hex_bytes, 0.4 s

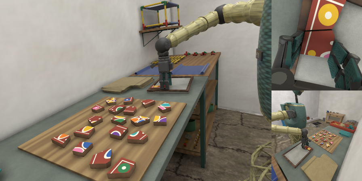R 143 304 963, 1 100 0, 38 -1 92, 63. Base. Camera 344, -4 31 95, 99 13 0

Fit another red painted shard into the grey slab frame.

82F71769C8077FE7FF76A800800800
